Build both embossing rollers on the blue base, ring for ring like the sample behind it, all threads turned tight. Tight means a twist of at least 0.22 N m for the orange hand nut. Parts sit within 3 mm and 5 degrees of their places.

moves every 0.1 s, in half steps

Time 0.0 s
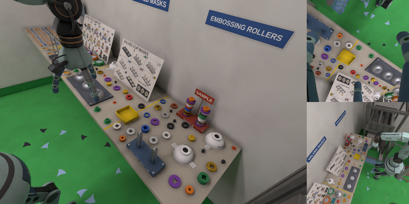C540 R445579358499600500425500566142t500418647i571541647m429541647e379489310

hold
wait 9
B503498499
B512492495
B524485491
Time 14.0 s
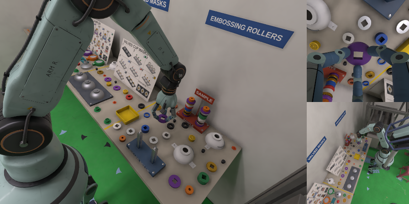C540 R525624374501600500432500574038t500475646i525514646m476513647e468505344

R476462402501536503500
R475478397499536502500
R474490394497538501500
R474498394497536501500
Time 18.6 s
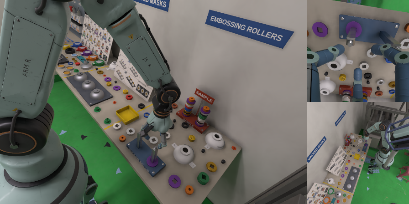C540 R517625344500600500465501594056t500464647i531518647m469518647e460498332

R507514588502488501500
R505546580502490501500
R503574562502488501500
R502588540501488498500
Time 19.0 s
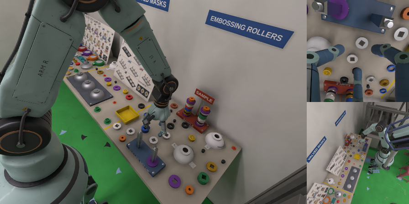C540 R517633363500600499456500590056t500464647i531518647m469518647e467503340

R502596523501488498500
R501592513502490501500
R499576504502494501500
R499556502501498498500
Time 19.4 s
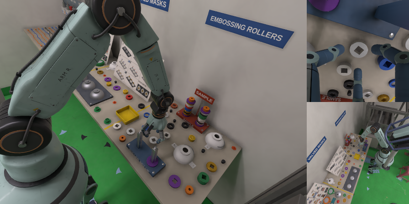C540 R517651366499600499450500587056t500464647i531518647m469518647e479514348

R498528499
R498508499
hold
R500500500
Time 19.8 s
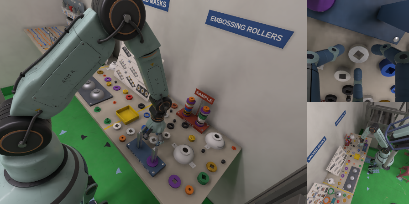C540 R517656366500600500450500586056t500464647i531518647m469518647e480516349

R502502501
R503512509
R503522517
R501528513
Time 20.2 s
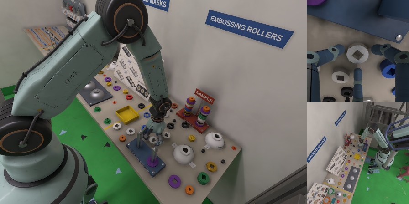C540 R518659369500600500450500586056t500464647i531518647m469518647e482519350

R501526506
R500516500
hold
hold
Rt500505500i496497500m504498500
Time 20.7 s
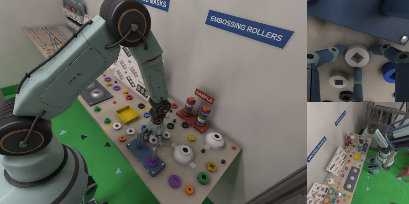C540 R518662369500600500450500587056t500464647i531518647m469518647e484521352

hold
Rt500505500i495497500m504498500
Rt500505500i495497500m504497500
Rt500502500i495497500m504497500
